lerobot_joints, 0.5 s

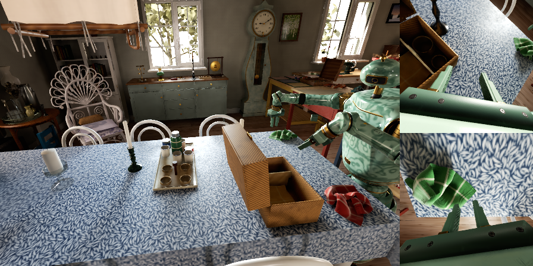R joints 91 50 -66 100 129 -131 -23, 547 -276 104, 0 -1 -100, 88 47 -1, 28. L joints 112 72 -79 130 111 -74 43, 505 208 215, 46 -44 -77, -64 -76 6, 60. Torso joints 182. Base. Camera 857 1073 683, 16 -88 -44, -99 -17 -3
{"right_j1.pos": 90.6, "right_j2.pos": 49.7, "right_j3.pos": -66.1, "right_j4.pos": 100.4, "right_j5.pos": 129.4, "right_j6.pos": -130.7, "right_j7.pos": -23.0, "right_grip.pos": 26, "left_j1.pos": 111.6, "left_j2.pos": 71.8, "left_j3.pos": -79.2, "left_j4.pos": 130.4, "left_j5.pos": 111.3, "left_j6.pos": -74.4, "left_j7.pos": 43.4, "left_grip.pos": 54, "t1.pos": 181.7, "forward.pos": 0.0, "left.pos": 0.0, "turn_left.pos": 0.0}

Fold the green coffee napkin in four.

{"right_j1.pos": 83.3, "right_j2.pos": 46.7, "right_j3.pos": -60.3, "right_j4.pos": 99.3, "right_j5.pos": 125.2, "right_j6.pos": -133.7, "right_j7.pos": -40.5, "right_grip.pos": 26, "left_j1.pos": 103.6, "left_j2.pos": 71.7, "left_j3.pos": -77.5, "left_j4.pos": 133.4, "left_j5.pos": 105.6, "left_j6.pos": -57.0, "left_j7.pos": 26.4, "left_grip.pos": 54, "t1.pos": 181.7, "forward.pos": 0.0, "left.pos": 0.1, "turn_left.pos": 0.0}
